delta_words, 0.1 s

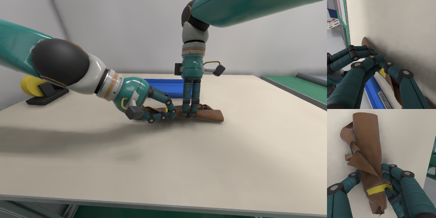R 73 190 267, -3 94 -33, -9 -33 -94, 40, tips 0 -50 145, 12 7 147, -12 9 148. L 14 184 247, 75 61 24, -59 79 -16, 0, tips 0 4 146, 12 -3 147, -12 -5 148. Base. Head 26 34. Camera 224, 0 56 83, 100 0 0

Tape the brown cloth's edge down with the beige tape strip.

R up 1 close 15t500528497i500481490m500480490 L right 0t500494497i500504498m500506497 B500500500
